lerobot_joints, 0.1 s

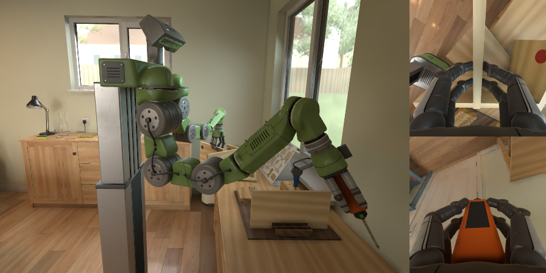R joints 24 4 76 58 50 -131 -45, 590 -415 1093, 52 -19 -83, 34 94 0, 30, tips 19 -22 145, 18 24 145, -18 26 146, -18 -25 146. L joints 63 33 39 39 51 -139 -156, 326 711 926, -3 5 -100, 82 57 0, 8, tips 19 11 145, 18 -12 146, -18 -12 146, -18 11 145. Torso joints 679. Base. Camera 221 -952 1362, 1 98 -20, 100 0 1
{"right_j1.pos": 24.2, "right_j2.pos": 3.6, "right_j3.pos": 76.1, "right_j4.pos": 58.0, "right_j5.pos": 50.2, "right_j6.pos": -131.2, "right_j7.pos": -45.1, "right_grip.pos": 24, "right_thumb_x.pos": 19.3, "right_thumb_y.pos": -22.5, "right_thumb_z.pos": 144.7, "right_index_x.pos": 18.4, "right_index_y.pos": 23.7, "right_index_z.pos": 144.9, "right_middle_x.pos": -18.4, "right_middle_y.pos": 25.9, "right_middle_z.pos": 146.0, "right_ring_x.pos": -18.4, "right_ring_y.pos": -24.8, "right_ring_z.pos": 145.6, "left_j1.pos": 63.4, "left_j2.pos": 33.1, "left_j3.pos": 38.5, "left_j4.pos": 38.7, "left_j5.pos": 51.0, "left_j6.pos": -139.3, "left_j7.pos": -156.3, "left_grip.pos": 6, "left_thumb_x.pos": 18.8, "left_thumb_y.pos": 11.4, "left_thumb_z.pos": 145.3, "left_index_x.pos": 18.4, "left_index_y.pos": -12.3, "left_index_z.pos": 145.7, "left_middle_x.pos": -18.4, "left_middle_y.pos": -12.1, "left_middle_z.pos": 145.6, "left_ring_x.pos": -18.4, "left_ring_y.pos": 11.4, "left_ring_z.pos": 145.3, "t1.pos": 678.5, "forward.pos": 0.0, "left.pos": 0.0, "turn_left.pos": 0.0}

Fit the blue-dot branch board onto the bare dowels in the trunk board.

{"right_j1.pos": 23.9, "right_j2.pos": 3.7, "right_j3.pos": 76.2, "right_j4.pos": 57.8, "right_j5.pos": 50.2, "right_j6.pos": -131.5, "right_j7.pos": -44.8, "right_grip.pos": 12, "right_thumb_x.pos": 18.1, "right_thumb_y.pos": 12.7, "right_thumb_z.pos": 126.5, "right_index_x.pos": 19.4, "right_index_y.pos": -26.4, "right_index_z.pos": 109.8, "right_middle_x.pos": -17.4, "right_middle_y.pos": -24.3, "right_middle_z.pos": 117.8, "right_ring_x.pos": -17.4, "right_ring_y.pos": 25.0, "right_ring_z.pos": 114.6, "left_j1.pos": 63.2, "left_j2.pos": 33.0, "left_j3.pos": 36.5, "left_j4.pos": 39.5, "left_j5.pos": 49.0, "left_j6.pos": -137.3, "left_j7.pos": -157.8, "left_grip.pos": 0, "left_thumb_x.pos": 18.7, "left_thumb_y.pos": -23.4, "left_thumb_z.pos": 121.4, "left_index_x.pos": 18.4, "left_index_y.pos": 34.9, "left_index_z.pos": 107.6, "left_middle_x.pos": -18.4, "left_middle_y.pos": 36.0, "left_middle_z.pos": 107.8, "left_ring_x.pos": -18.4, "left_ring_y.pos": -36.4, "left_ring_z.pos": 107.1, "t1.pos": 678.1, "forward.pos": -0.1, "left.pos": 0.1, "turn_left.pos": 0.0}
